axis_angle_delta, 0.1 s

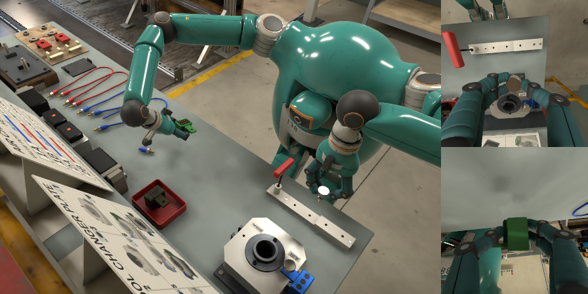R 349 -333 69, -69 0 -73, -6 -100 6, 32, tips 0 -24 145, 12 25 146, -12 25 146. L 374 158 203, 0 1 -100, 18 98 1, 16, tips 0 18 145, 12 -15 147, -12 -15 146. Base. Camera 890 249 803, -55 -43 -72, -64 77 4

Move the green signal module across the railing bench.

right position: -0.4 1.8 -0.3; rotation: 0.36 0.92 0.13 7.7; gripper: 1.8; thumb: 0.0 2.2 -0.8; index: 0.0 -1.7 -0.5; middle: 0.0 -1.7 -0.5
left position: 0.0 0.0 0.0; gripper: 0.1; thumb: 0.0 -2.3 -1.1; index: 0.0 2.0 -0.9; middle: 0.0 1.7 -0.7
base: 0.0 0.0 0.0
